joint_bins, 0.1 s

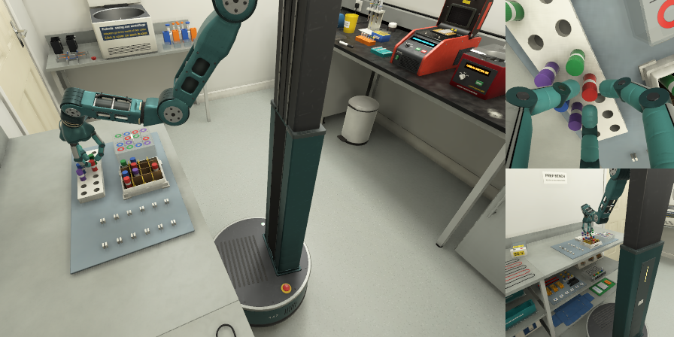R joints 5 28 78 -25 -74 -141, 577 -92 79, -1 0 -100, -71 70 1, 25, tips 0 -21 152, 18 10 152, -18 10 153. Torso joints 775. Base. Camera 238 793 705, -19 -73 -65, -97 25 0

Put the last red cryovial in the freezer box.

128 128 127 128 129 128 44 128 128 128 128 128 128 128 128 128 128 128 128 128
